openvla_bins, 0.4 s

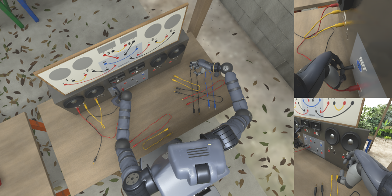R 310 -187 1254, -57 37 73, -62 -78 -9, 11, tips 17 29 106, 18 65 108, 6 43 74, -10 40 66, -22 40 59. L -216 -10 1360, 2 -27 96, 75 -63 -19, 0, tips 15 -40 106, 19 -54 108, 6 -46 62, -10 -43 56, -22 -42 51. Base. Camera 1355, 0 -29 -96

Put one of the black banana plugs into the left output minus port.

128 128 128 128 128 128 29 128 128 128 128 128 128 128 128 128 128 128 128 128 128 128 132 140 128 125 131 132 0 125 145 142 124 109 141 128 130 133 128 130 133 128 131 131 128 128 128
